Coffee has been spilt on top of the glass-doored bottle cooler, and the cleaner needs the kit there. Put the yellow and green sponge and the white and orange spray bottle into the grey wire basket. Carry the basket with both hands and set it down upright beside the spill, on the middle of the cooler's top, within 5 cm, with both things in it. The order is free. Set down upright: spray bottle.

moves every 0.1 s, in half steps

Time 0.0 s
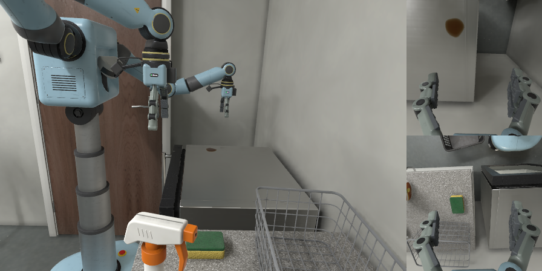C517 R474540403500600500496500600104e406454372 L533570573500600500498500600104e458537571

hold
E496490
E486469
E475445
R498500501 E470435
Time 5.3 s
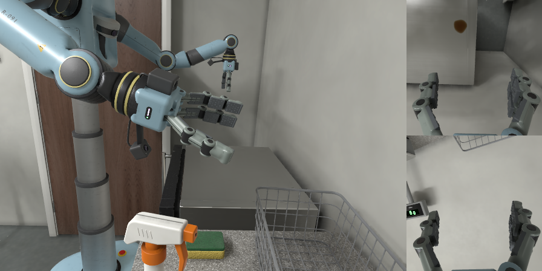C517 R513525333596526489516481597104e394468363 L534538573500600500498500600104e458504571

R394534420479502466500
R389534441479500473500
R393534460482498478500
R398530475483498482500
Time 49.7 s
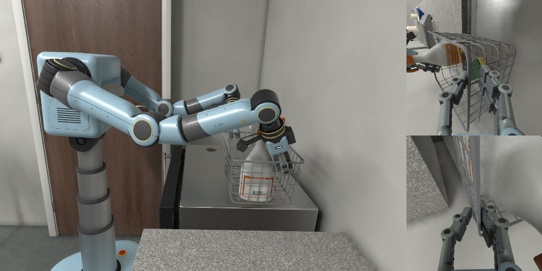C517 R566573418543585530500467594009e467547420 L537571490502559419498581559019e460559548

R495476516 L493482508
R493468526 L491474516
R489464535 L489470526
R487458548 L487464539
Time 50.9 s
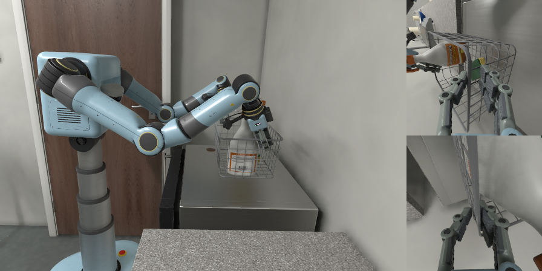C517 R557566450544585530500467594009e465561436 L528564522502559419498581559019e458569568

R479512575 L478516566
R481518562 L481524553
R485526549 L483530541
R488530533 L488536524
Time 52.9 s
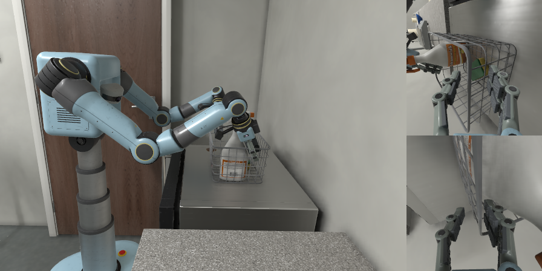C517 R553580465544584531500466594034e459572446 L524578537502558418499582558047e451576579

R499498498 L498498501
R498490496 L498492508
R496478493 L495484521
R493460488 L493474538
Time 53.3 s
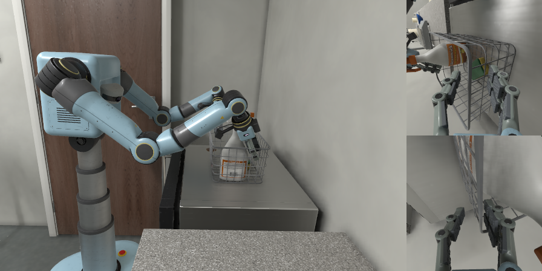C517 R553578464544584531501465594034e459571445 L524577539502558418499582557047e451576581

R491448482 L490468553
R491440475 L485468569
R492442468 L480472581
R497452452 L475478586
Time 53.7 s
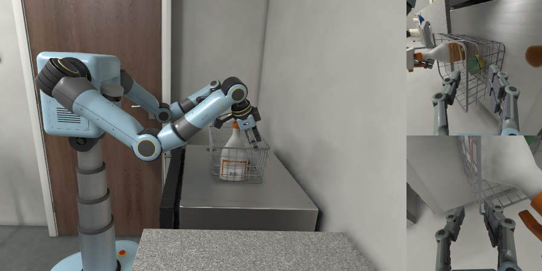C517 R551567459544584531500466594034e462567441 L521571553502558418499582558047e450573592

R500464436 L474486584498500501500
R504474423 L480492565
R506480422 L487494543
R506486438 L492496520
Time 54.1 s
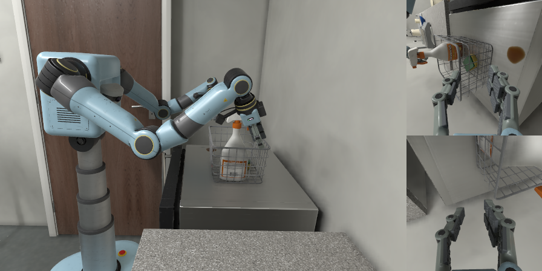C517 R552561445544584531500466594034e464561430 L517569567502557418498582557047e446572603

R503492458500502500500
R500496479
L500500500
hold
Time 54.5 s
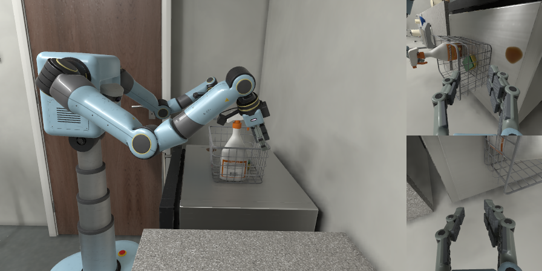C517 R552560439544584530501465594034e464560426 L517569567502557418498582557047e446571604

hold
hold
R498498501
hold
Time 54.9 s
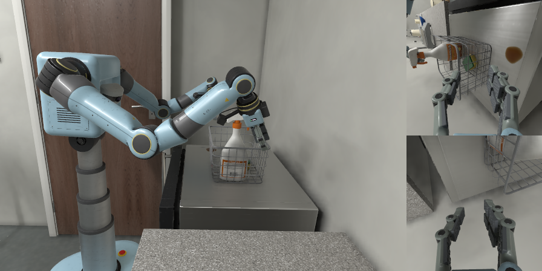C517 R552560439544584530501466594034e464560427 L517569567502557418498582557047e446571603

R499496503 L499498498
hold
R498498501
hold
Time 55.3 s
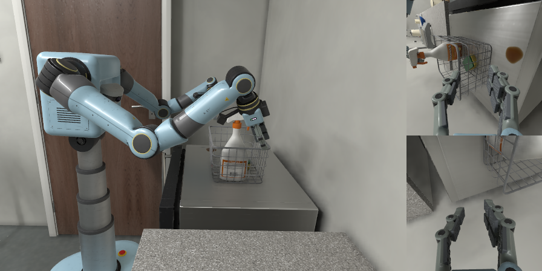C517 R552560439544584530501466594034e464560427 L517569567502557418498582557047e446571603

hold
hold
hold
hold
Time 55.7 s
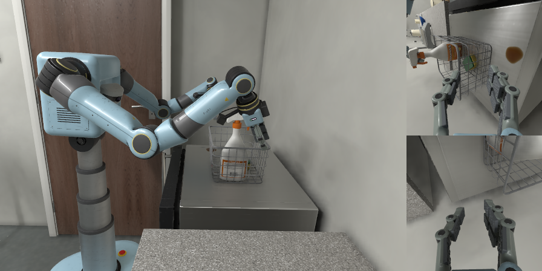C517 R552560439544584530501466594034e464560427 L517569567502557418498582557047e446571603

hold
hold
hold
hold
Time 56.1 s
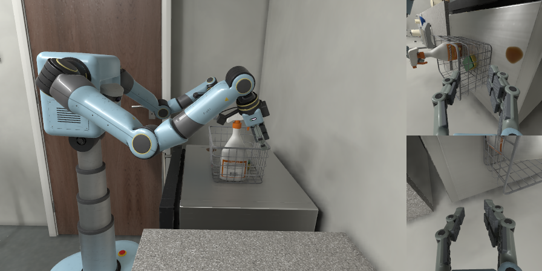C517 R552560439544584530501466594034e464560427 L517569567502557418498582557047e446571603

hold
hold
hold
hold
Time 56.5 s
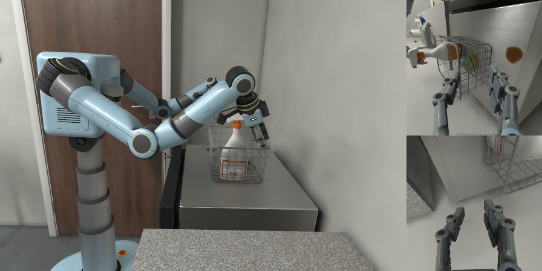C517 R552560439544584530501466594034e464560427 L517569567502557418498582557047e446571603

done
